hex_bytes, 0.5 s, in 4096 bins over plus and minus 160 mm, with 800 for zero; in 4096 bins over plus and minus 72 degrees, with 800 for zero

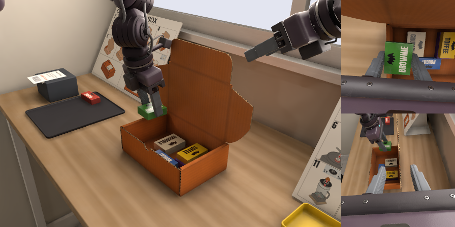R 170 165 561, -52 58 63, 77 -1 64, 46. L -48 359 715, 19 97 15, 60 0 -80, 49. Base. Camera 471, 0 47 88, 100 0 0

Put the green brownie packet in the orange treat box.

8037FF80180080080094182EA21B638138087ADA52800800800
